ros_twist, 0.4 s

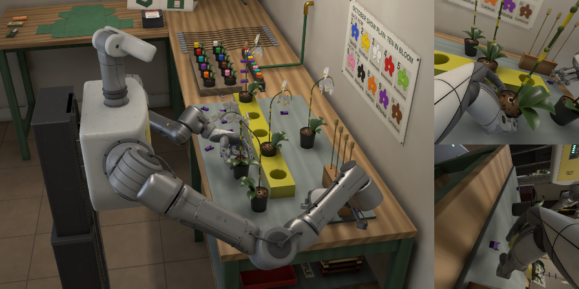R 637 -48 42, 15 69 -71, -98 21 0, 15, tips 16 29 122, 18 72 123, 7 47 81, -11 43 72. L 436 197 72, 20 -76 -62, -97 -25 0, 34, tips 13 -16 133, 17 -85 135, 7 -48 68, -11 -47 60. Base. Camera 125 -1339 1163, 12 83 -54, 99 -16 -2

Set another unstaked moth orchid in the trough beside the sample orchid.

right_twist: {linear: {x: 0.001, y: 0.000, z: -0.001}, angular: {x: 0.00, y: 0.00, z: 0.00}}
right_gripper: {position: 0.015}
right_thumb: {thumb_x: 0.000, thumb_y: 0.000, thumb_z: 0.000}
right_index: {index_x: 0.000, index_y: 0.000, index_z: 0.000}
right_middle: {middle_x: 0.000, middle_y: 0.000, middle_z: 0.000}
right_ring: {ring_x: 0.000, ring_y: 0.000, ring_z: 0.000}
left_twist: {linear: {x: 0.004, y: 0.037, z: 0.054}, angular: {x: 0.00, y: 0.00, z: 0.14}}
left_gripper: {position: 0.020}
left_thumb: {thumb_x: 0.000, thumb_y: 0.000, thumb_z: 0.000}
left_index: {index_x: 0.000, index_y: 0.000, index_z: 0.000}
left_middle: {middle_x: 0.000, middle_y: 0.000, middle_z: 0.000}
left_ring: {ring_x: 0.000, ring_y: 0.000, ring_z: 0.000}
cmd_vel: {linear: {x: 0.000, y: 0.000}, angular: {z: 0.000}}
